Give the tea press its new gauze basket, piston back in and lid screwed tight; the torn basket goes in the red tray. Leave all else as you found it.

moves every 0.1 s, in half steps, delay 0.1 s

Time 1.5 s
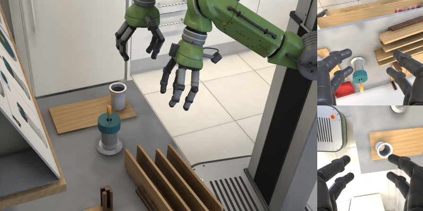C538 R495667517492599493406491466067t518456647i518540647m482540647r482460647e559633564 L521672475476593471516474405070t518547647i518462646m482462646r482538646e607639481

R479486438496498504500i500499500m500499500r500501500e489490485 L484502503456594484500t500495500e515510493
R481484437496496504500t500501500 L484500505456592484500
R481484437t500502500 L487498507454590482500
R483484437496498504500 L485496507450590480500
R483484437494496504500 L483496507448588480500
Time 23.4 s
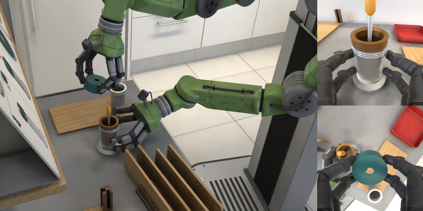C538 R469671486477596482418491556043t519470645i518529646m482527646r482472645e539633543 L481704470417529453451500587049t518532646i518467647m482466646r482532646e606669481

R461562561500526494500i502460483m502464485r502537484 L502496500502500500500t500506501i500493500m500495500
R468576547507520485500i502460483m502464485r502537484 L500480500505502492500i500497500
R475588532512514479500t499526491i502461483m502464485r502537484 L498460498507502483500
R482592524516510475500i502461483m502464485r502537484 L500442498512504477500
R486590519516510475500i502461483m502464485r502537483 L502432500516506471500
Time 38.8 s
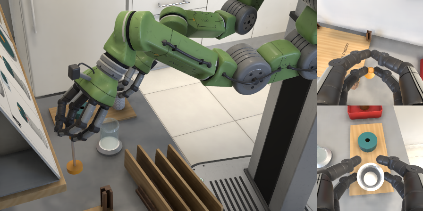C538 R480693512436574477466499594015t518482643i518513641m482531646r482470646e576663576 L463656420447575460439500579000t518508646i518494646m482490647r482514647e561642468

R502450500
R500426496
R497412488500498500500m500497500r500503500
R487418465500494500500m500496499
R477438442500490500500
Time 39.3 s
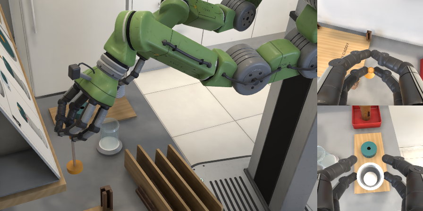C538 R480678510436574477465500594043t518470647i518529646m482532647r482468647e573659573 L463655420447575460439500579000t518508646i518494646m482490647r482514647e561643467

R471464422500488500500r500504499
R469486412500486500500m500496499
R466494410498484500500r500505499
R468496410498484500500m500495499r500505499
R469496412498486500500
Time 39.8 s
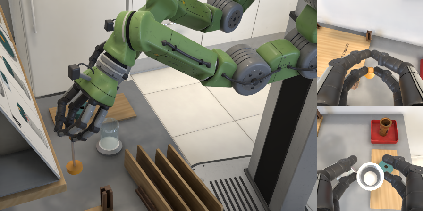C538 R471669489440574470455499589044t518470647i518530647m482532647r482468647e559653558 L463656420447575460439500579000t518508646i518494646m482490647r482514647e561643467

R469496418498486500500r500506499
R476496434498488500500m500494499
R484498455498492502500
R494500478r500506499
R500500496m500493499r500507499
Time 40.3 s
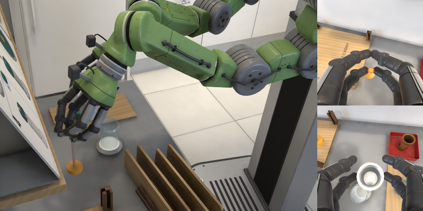C538 R464668469444574464445499584044t518470647i518530647m482531647r482468647e549647545 L463656420447575460439500579000t518508646i518494646m482490647r482514647e562643468

hold
Rr500507498
hold
Rm500492499r500508498
R514498503
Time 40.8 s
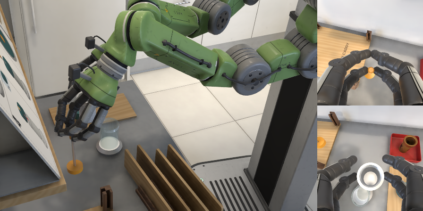C538 R464669468443574463445500583044t518470647i518530647m482532647r482469646e549648545 L463656420447575460439500579000t518508646i518494646m482490647r482514647e561643468

R536500503500498500500m500492498
R554502504m500491498
R562502503r500508499
R550508502498500500500
R528518502m500491498
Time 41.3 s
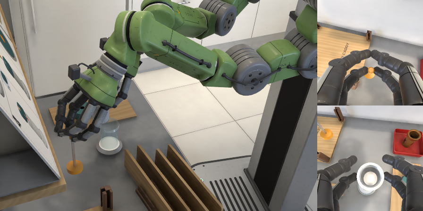C538 R474669468444573462444500583044t518470647i518530647m482531647r482469646e555650548 L463655420447575460439500579000t518508646i518494646m482490647r482514647e561643467

R512526501r500509499
R502532502m500491498
R500542502
R502556502m500490498r500510498
R502558502
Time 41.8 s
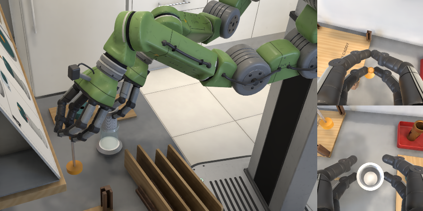C538 R477677468444573462444500583044t518470647i518530647m482531647r482469647e558654551 L463656420447575460439500579000t518508646i518494646m482490647r482514647e561643467

R502546502
R502528502t500494500i500506500m500496498r500504498
R502514504t500489500i500511500m500503499r500497499
Rm500505499r500496499
Ri500507500m500506500r500494500
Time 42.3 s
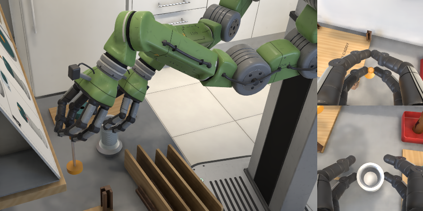C538 R478688468444573462444500583053t518465647i518534647m482532646r482468646e559658552 L463656420447575460439500579000t518508646i518494646m482490647r482514647e561643467

Rm500506500r500494500
Rm500506501r500494501
hold
hold
hold
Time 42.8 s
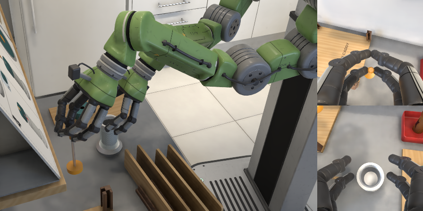C538 R478688468444573462444500583065t518459647i518540647m482540647r482460647e559658552 L463656420447575460439500579000t518508646i518494646m482490647r482514647e561643467

R504476504 L508498523500504500500
R507452509502500498500 L516498547500506500500
R498440526507498491500 L524496568500510500500
R484444546513498483500t500502500i500498500m500498500r500502500 L529496584498514500500
R465466563520498474500t500505499i500492499m500492499r500508499 L528498592500514500500
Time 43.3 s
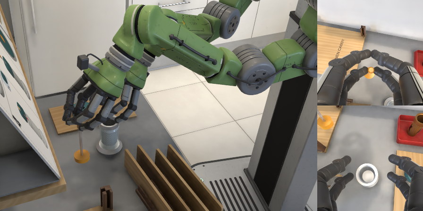C538 R477679472447577464443500582065t518459647i518540647m482541647r482460647e558655552 L466655431445574463444500583000t518508646i518494646m482490647r482514647e566645471

R450492574526496470500t500502500i500498500m500498500r500502500 L528500592500514498500
R444510577527494466500t500507499i500491499m500491499r500509499 L528500590500514498500
R446518573527494464500t500499500i500503500m500502500r500497500 L528500590500514498500
R451534566527494466500 L527502588502514498500
R459552560525494468500 L527506584502512500500
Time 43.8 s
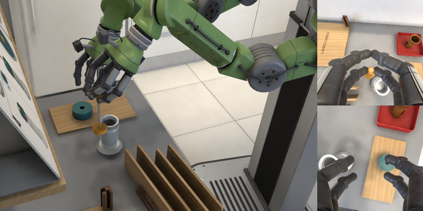C538 R464680492475595483439498579055t518464646i518535646m482535646r482465646e541642548 L474655456441575470455501589000t518508646i518494646m482490647r482514647e576648479

R470568547522494470500 L522508566
R479574532518494474500 L514510545500502500500
R486562519513494483500 L508506521
R491544513507496491500
R499522506504498496500 L502498502
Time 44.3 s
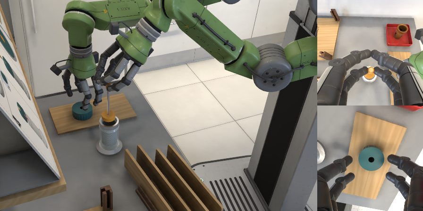C538 R458698502500600499434500575061t518462646i518539646m482538646r482462646e524633544 L477658468439575472459500591000t518508646i518494646m482490647r482514647e582650483

hold
hold
hold
hold
hold
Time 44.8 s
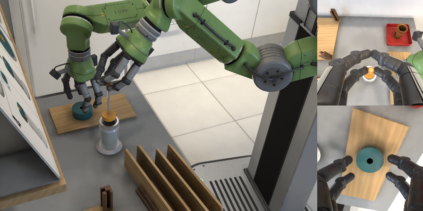C538 R457700502501600500434500575061t518462646i518539646m482538646r482462646e523633543 L477657469439575473459500591000t518508646i518494646m482490647r482514647e582650483

hold
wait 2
R502504500 L504508502
R500512496 L504518502502502498500
R500516496 L504520500
R500516500 L502522500500500500500
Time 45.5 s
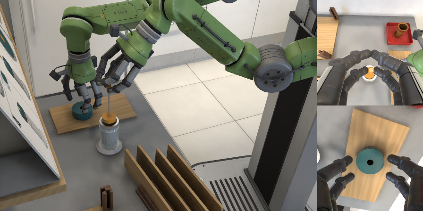C538 R457701502501600500434500575061t518462646i518539646m482538646r482462646e522633542 L478660469440575473460500591000t518508646i518494646m482490647r482514647e582651482

R502516502 L502534502
R502514502 L502546502
R502516502 L502554502
R502516502 L502552500
R500514502 L502542500
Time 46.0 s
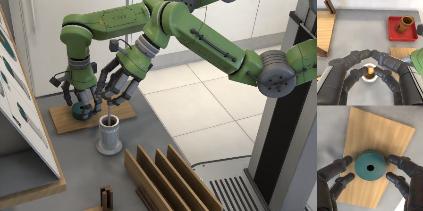C538 R457707501501600500434500575061t518462646i518539646m482538646r482462646e522635542 L478672469440575473459500591000t518508646i518494646m482490647r482514647e586656482

R502510502 L504528502
L504512502
R502500502
hold
Rt500503500i500497500m500497500r500503500 Lt500498500
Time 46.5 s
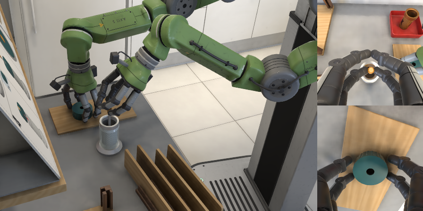C538 R457709501501600500434500575061t518462646i518539646m482538646r482462646e522635542 L478677468440575473460500591000t518508646i518494646m482490647r482514647e588658482

Rt500508500i500492500m500492500r500508500 Lt500503500i500498500m500502498r500497498
Rt500512500i500488500m500488500r500512500 Lt500511501i500488501m500492499r500505499
Rt500512500i500488500m500488500r500512500 Lt500516501i500482501m500486500r500511500
Rt500505500i500489500m500497500r500512500 Lt500514501i500483501m500485500r500512500
Rt500505498i500492498m500491498r500508498 Lm500490500r500508500
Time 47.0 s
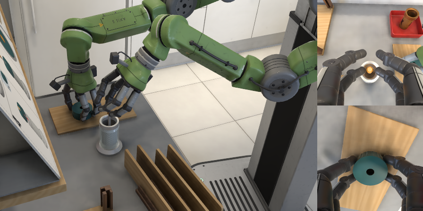C538 R457709501501600500434500575044t518470647i518531647m482531647r482470647e522635542 L478677468440575473460500591027t518522647i518480647m482479647r482522647e588658482

Rt500516494i500477492m500475492r500523492 Lm500496500
Rt500527490i500463484m500461484r500537484
Rt500529489i500460483m500459482r500540482
Rt500528489i500461483r500539482
hold
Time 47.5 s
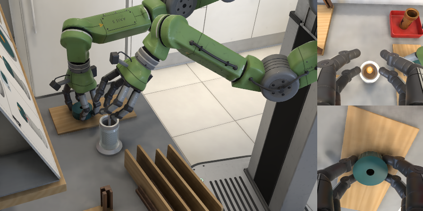C538 R457709502501600500434500575041t519472646i518529646m482529646r482472646e522635542 L478677468440575473460500591034t518525647i518475647m482475647r482525646e588658482

hold
Rr500538483 L504502502496498504500t500505500i500495500m500495500r500505500
L504506504495498510500t500511500i500489500m500489500r500511500
L506510505495498512500t500515500i500485500m500485500r500515500
L508512503493498513500
L506512503493498513500
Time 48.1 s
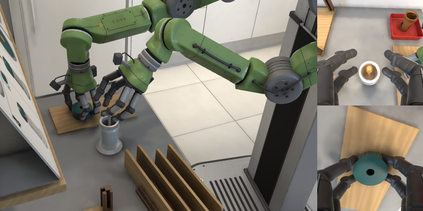C538 R457709502501600500434500575041t519472646i518529646m482529646r482472646e522635542 L479679469435570470458500591057t518537647i518464647m482464647r482536647e593660482

L506516503493498513500
L506524503491496517500
R502496500500500502500 L506532503490496521500i500499500
R504476498497500508500 L508552503488496525500
R508450495493500513500 L508566503486496529500
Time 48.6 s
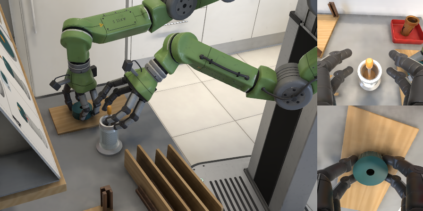C538 R457708501499600500434500575041t519472646i518529646m482529646r482472646e524636543 L479686469426556462455501589065t518541647i518460647m482460647r482540646e602666481

R511426493488500519500 L508572505484496529500
R513410491486500523500 L508570505484496529500
R515404489486498523500 L506556505488496525500
R519406482488496521500 L504540504493498517500t500497500i500503500m500503500r500497500
R526414470491492517500 L502520502497498508500t500492500i500508500m500508500r500492500
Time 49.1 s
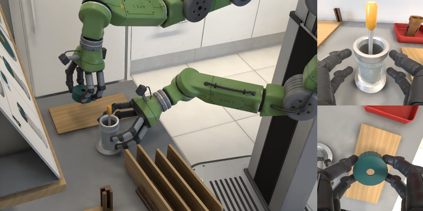C538 R459688499481598489434496575041t519472646i518529646m482529646r482472646e534639548 L481702470418533454452501587066t518541647i518459647m482460647r482540646e607672480

R534424455495488510500e519474488 L502506500t500488500i500512500m500512500r500488500e498504500
R543442440502484500500 Lt500488500i500512500m500512500r500488500
R549458432507480493500
R552470423511476487500 Lt500492497i500511497m500511497r500489497
R554482423513476485500 Lt500481493i500526491m500526491r500474491
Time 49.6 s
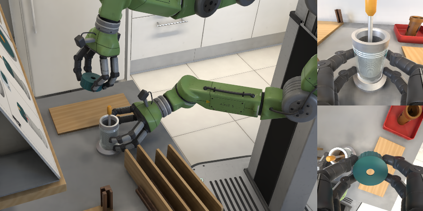C538 R469670485477596484425493566041t519472646i518529646m482529646r482472646e539633543 L481704470417529453451500587046t518531648i518469647m482469647r482531647e607673480

R547502432517480483500 Lt500471488i500539482m500540482r500460482
R538522445518484478500 Lm500539483
R522532470516490481500t499526490i501461483m501460482r501538483
R507534491513496487500i501461483m501460482r501538483e477494470 Lm500538484r500461484
R502522502i501461483m501460482r501538483 Li500537484e502500500
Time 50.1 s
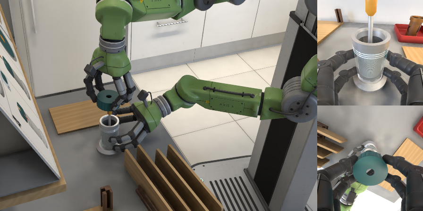C538 R480674469497600499414498551041t519472646i518529646m482529646r482472646e532620526 L481704470417530453451500587043t518529646i518471646m482471646r482530646e607674480

R500506504500500498500i501461483m501460482r501538483
Ri501461483m501460482r501538483
Ri501461483m501460482r501538483
R502500502i502461483m502460482r502538483
R502510500i502461483m502460482r502538483
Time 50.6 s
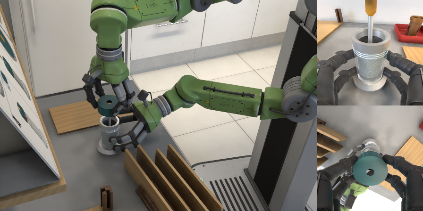C538 R480676469499600500414499551041t519472646i518529646m482529646r482472646e532621526 L481704470417530453451500587043t518529646i518471646m482471646r482530646e607673480

R502518500500500502500i502461483m502460482r502538483
R502522502i502461483m502460482r502538483
R502524502i502461483m502460482r502538483
R502526502i502461483m502460482r502538483
R500530502i502461483m502460482r502538483
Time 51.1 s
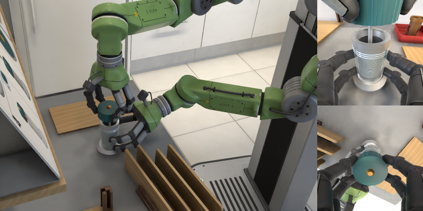C538 R480681469499600500414499551041t519472646i518529646m482529646r482472646e532623526 L481704470417530453451500587043t518529646i518471646m482471646r482530646e607673480

R500528502i502461483m502460482r502538483
R500524502i502461483m502460482r502538483
R502520502i502461483m502460482r502538483
R502516502i502461483m502460482r502538483
R502508502i502461483m502460482r502538483
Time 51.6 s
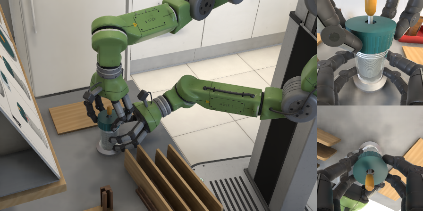C538 R480689469499600500414499551041t519472646i518529646m482529646r482472646e532627526 L481704470417530453451500587043t518529646i518471646m482471646r482530646e606673480

Ri502461483m502461483r502538483
Ri502461483m502461483r502538483
Ri502461483m502461483r502538483
Ri502461483m502461483r502538484
R498508502i502461483m502461483r502538484
R496508500500500502500i502461483m502461483r502538484
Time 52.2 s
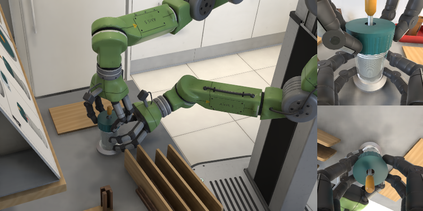C538 R480689469499600500414499551041t519472646i518529646m482529646r482472646e532627526 L481704470417530453451500587043t518529646i518471646m482471646r482530646e606673480

R498506500i502461483m502461483r502538484
R502506498i502462483m502461483r502538484
R504506498i502461483m502461483r502538484
R506506501i502461483m502461483r502538484
R506506503i502461483m502461483r502538484
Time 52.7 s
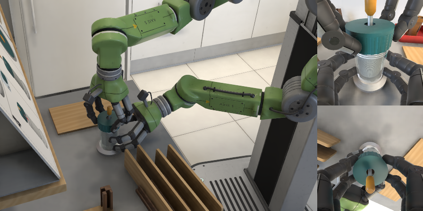C538 R480689469499600501414498551041t519472646i518529646m482529646r482472646e532627525 L481704470417530453451500587043t518529646i518471646m482470646r482530646e606673480

R506508505i502461483m502461483r502538484
R505508508i503461483m503461483r503538484
R501506508i503461483m503461483r503538484
R496502504i503461482m503461482r503538483
R494502502i503461482m503461482r503538483
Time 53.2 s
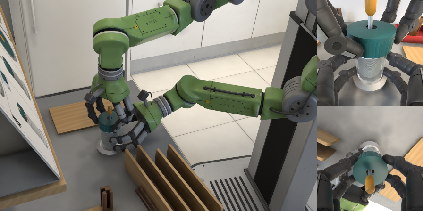C538 R480690469498600500414498551041t519472646i518529646m482529646r482472646e533628527 L481704470417530453451500587043t518529646i518471646m482470646r482530646e607673480

R494500500i503462483m503461483r503538483
R494500499t499527490i503462483m503461483r503538483
R498500498i503462483m503461483r503538483
R502502500i503462483m503461483r503538483
Ri503462483m503461483r503538483
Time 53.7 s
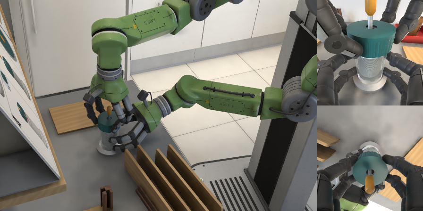C538 R480690469499600500414499551040t519472646i518529646m482529646r482471646e532627526 L481704470417530453451500587043t518529646i518471646m482470646r482530646e606673480

Ri503461482m503461482r503538483
Ri503461482m503461482r503538483
Ri503461482m503461482r503538483
R500500502500508502500i503461482m503461482r503538483
R500502500498550502500i503461482m503461482r503538483
R500502500498594502500i503461482m503461482r503538483
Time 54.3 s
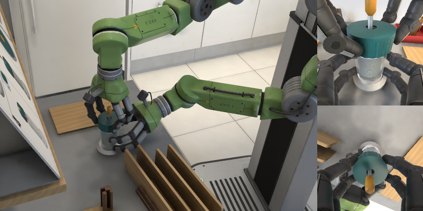C538 R480690469498600500418499557041t519472646i518529646m482529646r482472646e532628526 L481704470417530453451500587043t518529646i518471646m482470646r482530646e606673480

R500502500498614502500i503461483m503461483r503538484
R500502500498618502500i503461483m503461483r503538484
R500502500498618500500i503461483m503461483r503538484
R500502500498618500500i503461482m503461482r503538483
R500502500498618502500i503461482m503461482r503538483
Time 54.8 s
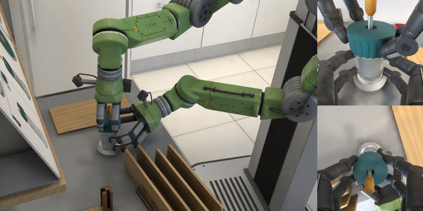C538 R480690469498600500511500599041t519472646i518529646m482529646r482472646e532632526 L481704470417530453451500587043t518529646i518471646m482470646r482530646e606673480

R500502500498616502500i503461483m503461483r503538484
R500500500496618500500i503461483m503461483r503538484
R500500502496618500500i503461483m503461483r503538484
R500502502498618502500i503461483m503461483r503538484
R502502500498618502500i503461482m503461483r503538483
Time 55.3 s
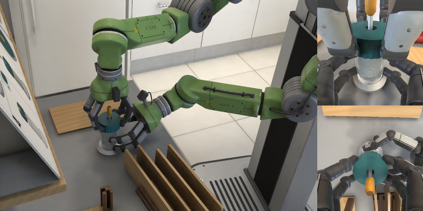C538 R480690469498600500594502534041t519472646i518529646m482529646r482472646e532636526 L481704470417530453451500587043t518529646i518471646m482470646r482530646e606673480

R502502500496618500500i503461482m503461483r503538483
R500502502496616500500i503461483m503461483r503538484
R500502502498618502500i503461483m503460483r503538484
R502502500498618502500i503461483m503461483r504538483
R502502500498616500500i504461483m504461483r504538483
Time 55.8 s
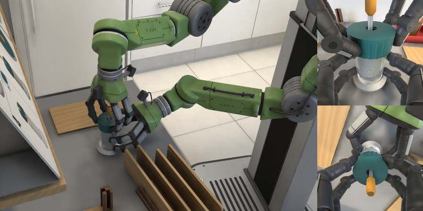C538 R480690469498600500572502431041t519472646i518529646m482529646r482472646e532639526 L481704469417530453451500587043t518529646i518471646m482470646r482530646e606673480

R502502500496618500500i504462483m504461483r504538483
R500502500496618502500i504462483m504461483r504538483
R502502500498618502500i504462483m504461483r504538483
R502502500498618500500i504462483m504461483r504538483
R500502500496618500500i504462483m504461483r504538483
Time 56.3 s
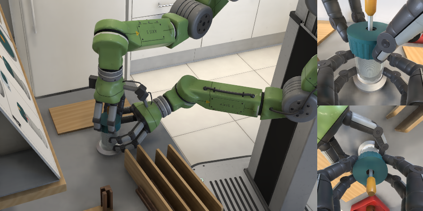C538 R480690469498600501470500405041t519472646i518529646m482529646r482471646e532641526 L481704469417530453451500587043t518529646i518471646m482470646r482530646e606673480

R500502500496618502500i504462483m504461483r504538483
R502502500498608502500t499520493i503470489m503469489r503530489
R500500500498568502500t500507499i501489498m501489498r501511498
Rt500499500i500500501m500500501r500499500
Rt500499500i500501500m500501500
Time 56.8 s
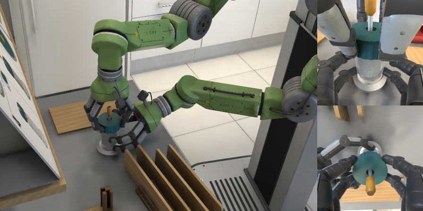C538 R480690469498600500408498460043t519470646i518529646m482530646r482470646e532642525 L481704469417530453451500587043t518529646i518471646m482470646r482530646e606673480

R502502502t500499500i500502500m500502500r500499500
Rt500499500i500502500m500502500r500499500
Rt500495500i500506500m500506500r500495500
R502500502500502500500t500493500i500507500m500507500r500494500
R502498502m500505500r500494500
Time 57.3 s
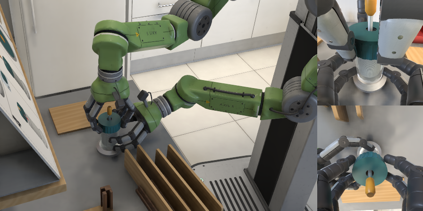C538 R480691469498600501408498461054t519465646i518535646m482535647r482465646e532642525 L481704470417530453451500587043t518529646i518471646m482470646r482530646e607673480

Rt499498500i500503500r500497500
R502498502500492500500r500499500
R500498502500450500500
R500498502500406498500r500501500
R500498504502386498500
